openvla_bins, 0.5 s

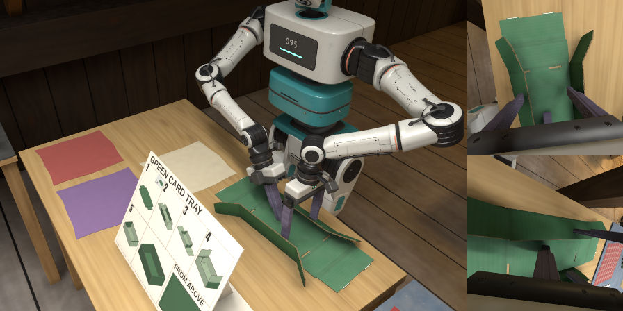R 141 183 1276, 31 93 19, 56 -2 -83, 0. L 191 198 1209, -4 83 56, -76 34 -56, 113. Base. Camera 920, 0 -81 -59

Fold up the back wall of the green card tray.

128 128 128 128 128 128 0 126 133 130 128 128 128 219 128 128 128
